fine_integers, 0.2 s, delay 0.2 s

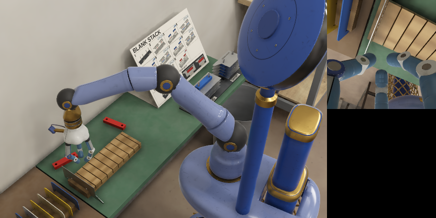R 515 293 166, -13 12 -99, -28 -96 -8, 18, tips 0 -17 147, 15 8 147, -15 9 147. Base. Camera -226 1026 1379, 34 -63 -70, -88 -47 -1
51479,29319,16632,-30058,4197,2158,1791,0,-1696,14687,1458,819,14677,-1487,862,14716,0,0,0

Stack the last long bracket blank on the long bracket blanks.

52500,32191,10902,-31225,2578,206,1771,0,-1657,14620,1480,850,14713,-1479,865,14720,4,7,0
